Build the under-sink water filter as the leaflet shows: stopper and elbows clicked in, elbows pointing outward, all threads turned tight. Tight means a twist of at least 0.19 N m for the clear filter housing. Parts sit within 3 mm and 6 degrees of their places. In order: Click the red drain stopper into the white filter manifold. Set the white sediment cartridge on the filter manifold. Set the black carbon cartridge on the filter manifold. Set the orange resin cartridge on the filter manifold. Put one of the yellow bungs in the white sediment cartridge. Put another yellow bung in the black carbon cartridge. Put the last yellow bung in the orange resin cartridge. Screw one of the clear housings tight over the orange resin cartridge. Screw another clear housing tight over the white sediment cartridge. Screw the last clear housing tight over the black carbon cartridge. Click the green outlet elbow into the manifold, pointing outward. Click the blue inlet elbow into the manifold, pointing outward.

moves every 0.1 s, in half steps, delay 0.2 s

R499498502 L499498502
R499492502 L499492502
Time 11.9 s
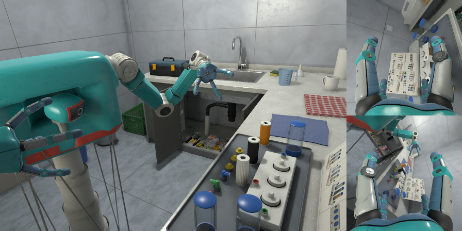C524 R437553348554521581583470453126t500427623i572500623m500572623r428500623e353585319 L532560454511522403409541499126t500573623i573500623m500427623r427500623e479602516

R499478502e502482501 L499478502e499478506
R500462500e501466503 L500462500e496460509
R497456501e501458503 L497458501e495454506
R497464501e498464504 L497464501e494462504
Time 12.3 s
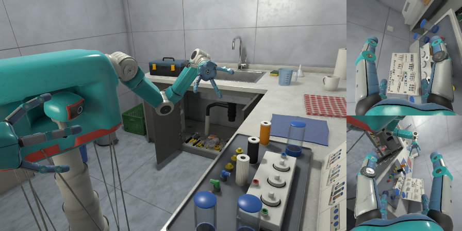C524 R437551348554521581583471452126t500427623i572500623m500572623r428500623e353583319 L533558454511522403409541499126t500573623i573500623m500427623r427500623e479600516

R500476500e499478502 L500476500e494474504
hold
hold
R499498502
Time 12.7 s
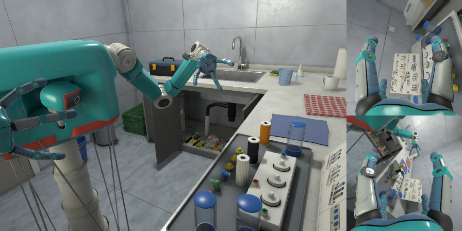C524 R437543348554521581583470453126t500427623i572500623m500572623r428500623e353575319 L532551454511522403409541499126t500573623i573500623m500427623r427500623e478592518

hold
hold
B500500501
B500500505
B500500513
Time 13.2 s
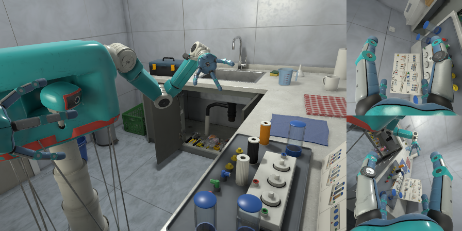C524 R437543348554521581583471453126t500427623i572500623m500572623r428500623e353575319 L533551454511522403409541499126t500573623i573500623m500427623r427500623e478592518

B500500521
L498498505 B500501528
B500502534
R502498501 B500502540
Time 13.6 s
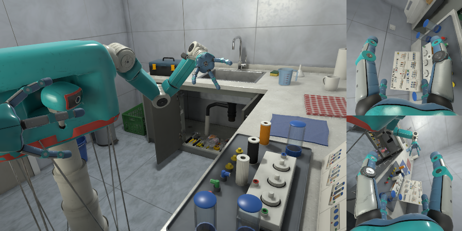C524 R440543350551521583585471456126t500427623i572500623m500572623r428500623e356575318 L531551460515522404409541496126t500573623i573500623m500427623r427500623e476592520

L500498500 B500503546
B500504551
B500506556
B499507561
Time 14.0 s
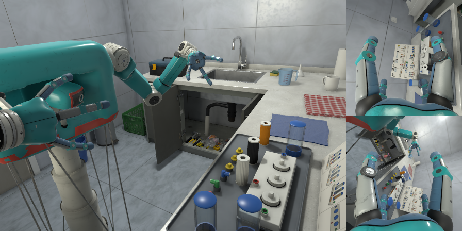C524 R448543355542521588589471465126t500427623i572500623m500572623r428500623e369575314 L527551474525522406410541486126t500573623i573500623m500427623r427500623e464592529

L499498502 B499508566
R499498502 B500510570
B499512573
R502498501 B499513573
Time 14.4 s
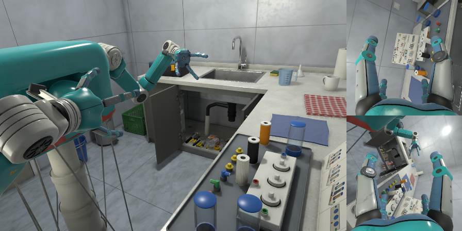C524 R462543368523521595594470484126t500427623i572500623m500572623r428500623e390575312 L514551501544522413415541468126t500573623i573500623m500427623r427500623e445592540

B499515577
B500517578
B500519582
L499498502 B501521582
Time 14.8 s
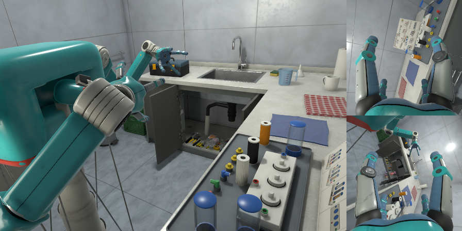C524 R474543385501521598595470506126t500427623i572500623m500572623r428500623e417575314 L495551526562522425424541449126t500573623i573500623m500427623r427500623e419592548

B501524580
R499498502 B502525581
B504528583
B506529576
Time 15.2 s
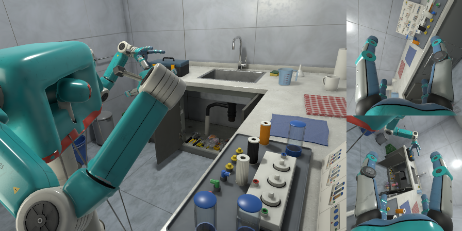C524 R482543406476521595591471529126t500427623i572500623m500572623r428500623e444575323 L468551548579522443439541432126t500573623i573500623m500427623r427500623e389592551

B505531563
B504532557
B503534559
L499498502 B503536558
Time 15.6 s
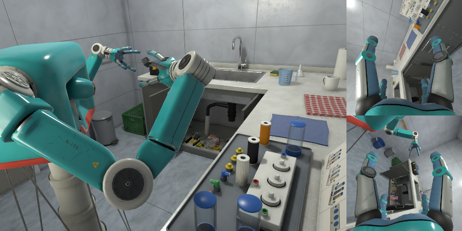C524 R487543430453521586580471552126t500427623i572500623m500572623r428500623e472575340 L437551564591522465459541419126t500573623i573500623m500427623r427500623e358592545

B503537554
B503539547
R501498498 B502541537
L502498501 B501542532
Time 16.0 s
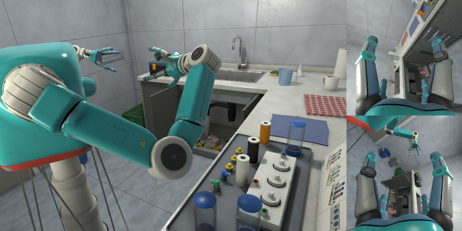C524 R486543450436521573567470568126t500427623i572500623m500572623r428500623e491575359 L409551570596522486477541412126t500573623i573500623m500427623r427500623e336592535

B500543531
B500545528
B499546523
B499547516
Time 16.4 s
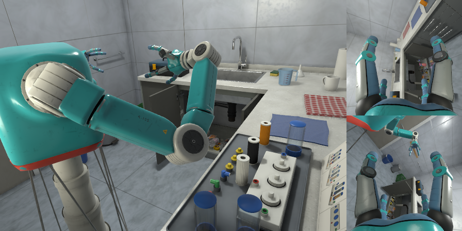C524 R485543461427521565558470576126t500427623i572500623m500572623r428500623e501575373 L393551571597522498488541410126t500573623i573500623m500427623r427500623e324592526

B499547514
R497496497 B498548508
L502498501 B498549498
B503549503
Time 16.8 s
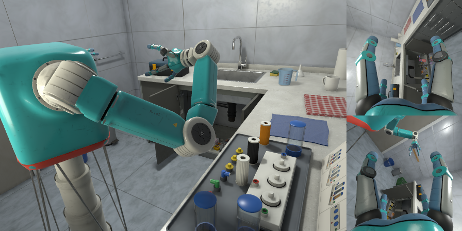C524 R483543468423521560553470579126t500427623i572500623m500572623r428500623e507575382 L384551570597522504494541409126t500573623i573500623m500427623r427500623e318592521

B514549508
B528549502
B539548503
B547546506
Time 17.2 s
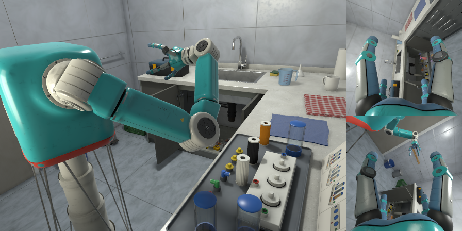C524 R484543473420521556550470581126t500427623i572500623m500572623r428500623e512575389 L380550571597522509499542409126t500573623i573500623m500427623r427500623e317592520

B554546511
B559546513
B559546514
B557545513
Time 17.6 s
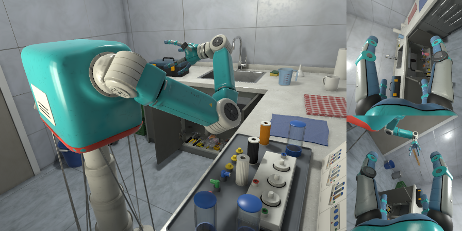C524 R500543497415521549542470586126t500427623i572500623m500572623r428500623e532575412 L388551586596522517507542409126t500573623i573500623m500427623r427500623e327592527

B553546509
L496498498 B544546504
B534546498
B522547491
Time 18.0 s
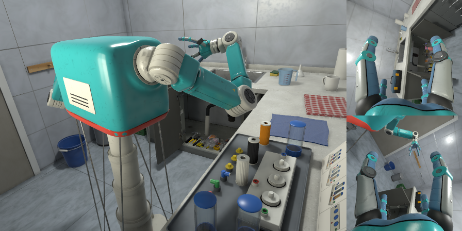C524 R514543524411521540533471590126t500427623i572500623m500572623r428500623e554575442 L394551601594523527516541410126t500573623i573500623m500427623r427500623e339592536

B509547483
L496496494 B501548475
R496496494 B498548469
B498547472
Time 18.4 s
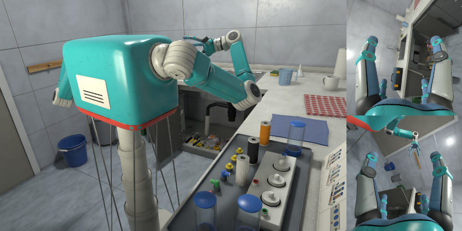C524 R518543533410521537530471591126t500427623i572500623m500572623r428500623e563575456 L396551606593523530518541411126t500573623i573500623m500427623r427500623e344592540

B500546472
B501546459
L500498500 B502545442
B503544437
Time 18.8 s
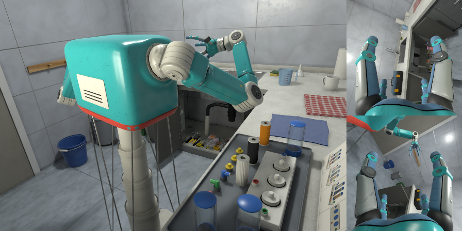C524 R522543530412521542535471589126t500427623i572500623m500572623r428500623e563575451 L404551610594523525514541410126t500573623i573500623m500427623r427500623e348592546

R501498498 B504542430
L502498501 B506541418
R501498498 L503498499 B507539411
B508538406
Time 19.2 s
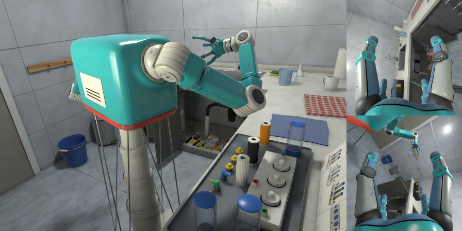C524 R530543522418521553546471584126t500427623i572500623m500572623r428500623e562575441 L423551616597522513503541409126t500573623i573500623m500427623r427500623e358592559

R501498498 L500498500 B509535401
B510533397
B510530393
B512528391
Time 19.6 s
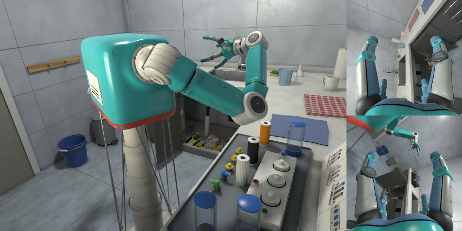C524 R541543508429521568561470573126t500427623i572500623m500572623r428500623e556575423 L454551622597522494485541410126t500573623i573500623m500427623r427500623e379592577

L501498498500502500500 B513525390
R500498500500502500500 B513522388
B514519386
B515516388
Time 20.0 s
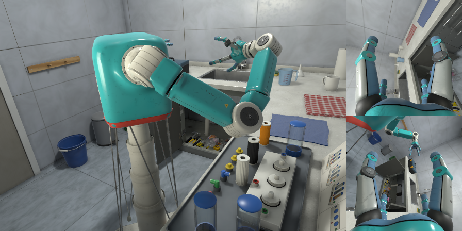C524 R550543489447521582577471557126t500427623i572500623m500572623r428500623e545575403 L493551620593522470463541417126t500573623i573500623m500427623r427500623e408592594

B516514389
R501498498 B517512389
B517509391
B517507396
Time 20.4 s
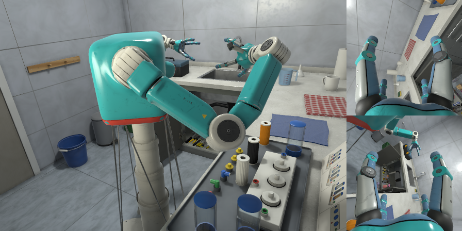C524 R555543467470521593589470535126t500427623i572500623m500572623r428500623e529576385 L532551608583522448444541428126t500573623i573500623m500427623r427500623e444592604

B517504404
B518501413
B517499419
B516498425
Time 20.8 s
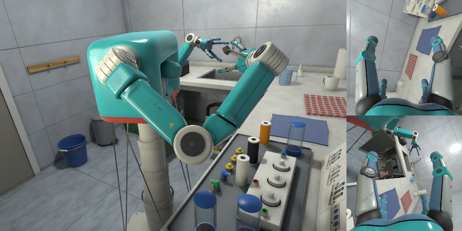C524 R555543447492521597594470514126t500427623i572500623m500572623r428500623e507576372 L564551589569522431429541443126t500573623i573500623m500427623r427500623e482592606

L497496501 B515496434
R499498502500498500500 L497498503500498500500 B513494444
B512493452
B510491462
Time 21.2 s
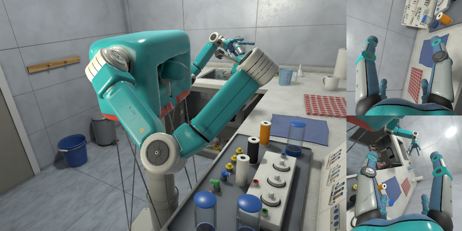C524 R551543426515521597595470492126t500427623i572500623m500572623r428500623e489576364 L593551563551522417418541461126t500573623i573500623m500427623r427500623e514592599

B508490472
L498498504 B507489480
B505488486
R501498503 L497496503 B502487492
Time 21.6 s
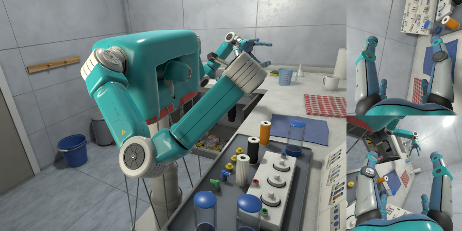C524 R548543415527521594594471480126t500427623i572500623m500572623r428500623e477576362 L606551545540523411414541471126t500573623i573500623m500427623r427500623e534592590

R498496505 B501487494
L496496505
hold
hold
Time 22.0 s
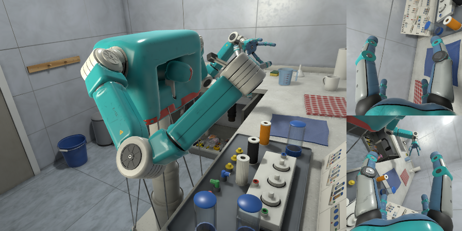C524 R548543414528521594593471479126t500427623i572500623m500572623r428500623e476575361 L608551543539522411413541473126t500573623i573500623m500427623r427500623e538592588

hold
R492510494493500501500t500506500i494500500m500494500r506500500 B500500500
R484524486483500503500t500512500i488500500m500488500r512500500
R474540480471500507500t500511500i489500500m500489500r511500500
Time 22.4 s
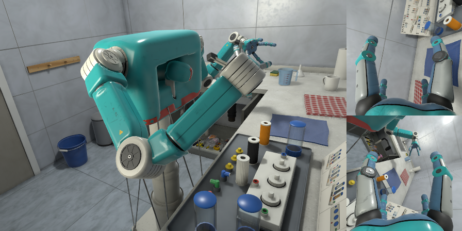C524 R547543414528522593593471479126t500428623i572500623m500572623r428500623e476575361 L609551543539523411413541473126t500573623i573500623m500427623r427500623e538592588

R468554473458498510500t500509499i490500499m500490499r510500499
R463566466447498511500t500506500i490500500m500490500r510500500 L499498502
R457574463440496512500t500505500i489500500m500489500r511500500
R454578462439496514500t500505500i488500500m500488500r512500500
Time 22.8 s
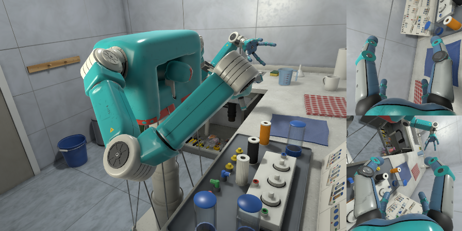C524 R542555408526547585595471487104t500441623i558500623m500558623r442500623e471572357 L609551543539522411413541473126t500573623i573500623m500427623r427500623e538592588

R455578463438496516500t500506500i489500500m500489500r511500500
R456580461436496515500t500508500i489500500m500489500r511500500
R458578462438494516500t500508500i488500500m500488500r512500500
R456576465441494515500t500509500i488500500m500488500r512500500e486464483
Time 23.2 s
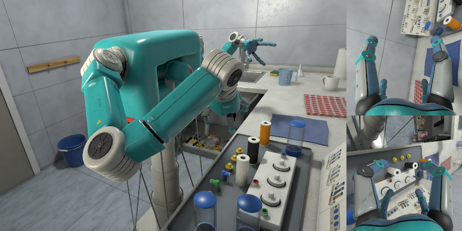C524 R533571400518579559598478501087t500447623i547500623m500547623r453500623e464564350 L609551543539522411413541473126t500573623i573500623m500427623r427500623e538592588

R462570468445496515500t500508500i488500500m500488500r512500500e493466486
R468558473457496514500t500511500i487500500m500487500r513500500e500474491
R476542480467496509500t500512500i487500500m500487500r513500500e503474493
R483526488478498505500t500512500i494500500m500494500r506500500e502482495
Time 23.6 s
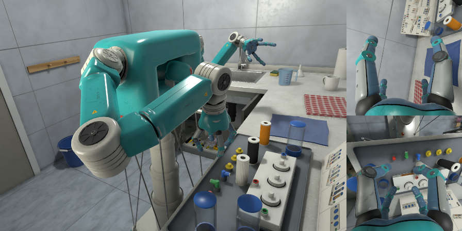C524 R522591389504599514599494512061t500458623i532500624m500532624r468500624e460558347 L608551543539522411413541473126t500573623i573500623m500427623r427500623e538592588

R492514494489500504500t500513500i494500500m500494500r506500500
R496504498t500508500i497500499m500497499r503500499
Rt500508497i485500494m500485494r515500494
R499498502500500500500t500503500i499500500m500499500r501500500
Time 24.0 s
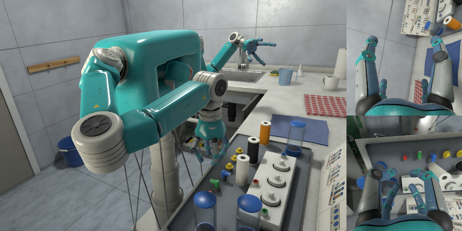C524 R519596386500600500599500514036t500473623i523500624m500523624r477500624e461554346 L609551543539522411413541473126t500573623i573500623m500427623r427500623e538592588

Rt500507497i491500496m500491496r509500496
Rt500515494i483500491m500483491r517500491
Rt500501500i501500500m500501500r499500500
Rt500496503i509500504m500509504r491500504
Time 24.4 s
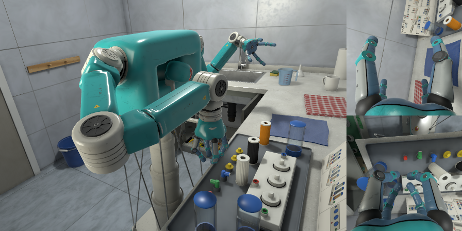C524 R519597387500600500599500514021t500480621i515500621m500515621r485500621e461554346 L609551543539522411413541473126t500573623i573500623m500427623r427500623e538592588

Ri513500506r487500506
Rm500508503
hold
hold
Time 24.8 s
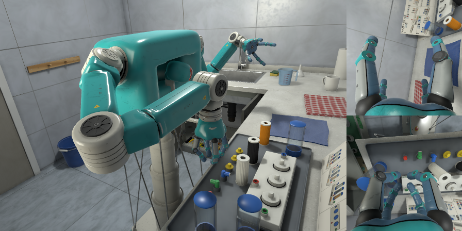C524 R519596387500600500599500514025t500480623i518500623m500518622r482500623e461554346 L609551543539522411413541473126t500573623i573500623m500427623r427500623e538592588

hold
R498496499
hold
hold
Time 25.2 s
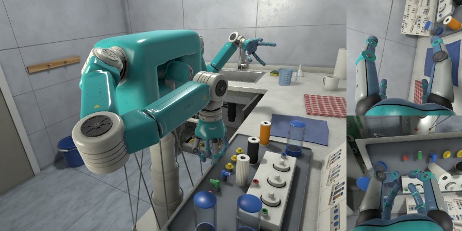C524 R519596387500600500599500514028t500479623i520500623m500520623r480500623e461554346 L609551543539523411413541473126t500573623i573500623m500427623r427500623e538592588

R497498501
hold
hold
R500512500
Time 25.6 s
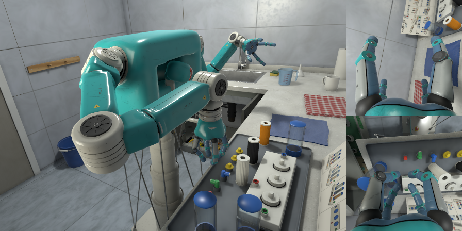C524 R519596386500600500599500514028t500479623i520500623m500521623r480500623e461554345 L609551543539523411413541473126t500573623i573500623m500427623r427500623e538592588

R500530500
R500548500
R500562500
R500574500498500499500
